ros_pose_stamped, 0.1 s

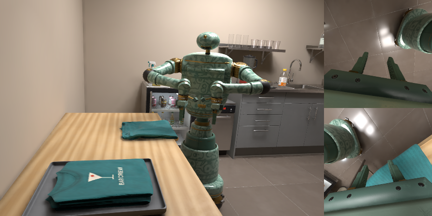R 459 -92 97, -1 0 -100, 100 -1 -1, 52. L 457 114 101, 0 0 -100, -100 -1 0, 52. Base. Camera 1944 171 523, -94 -25 -24, -27 96 5
right_pose: {position: {x: 0.4588, y: -0.0923, z: 0.0972}, orientation: {x: -0.710, y: -0.704, z: 0.003, w: 0.002}}
right_gripper: {position: 0.0521}
left_pose: {position: {x: 0.4572, y: 0.1144, z: 0.1007}, orientation: {x: -0.709, y: 0.705, z: 0.001, w: 0.001}}
left_gripper: {position: 0.0521}
base: {forward: 0.0000, left: 0.0000, turn_left: 0.000}

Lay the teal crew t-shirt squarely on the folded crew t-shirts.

right_pose: {position: {x: 0.4721, y: -0.0994, z: 0.0997}, orientation: {x: -0.663, y: -0.749, z: -0.004, w: -0.019}}
left_pose: {position: {x: 0.4474, y: 0.1102, z: 0.1032}, orientation: {x: -0.751, y: 0.660, z: 0.007, w: -0.018}}
base: {forward: 0.0000, left: -0.0001, turn_left: 0.000}
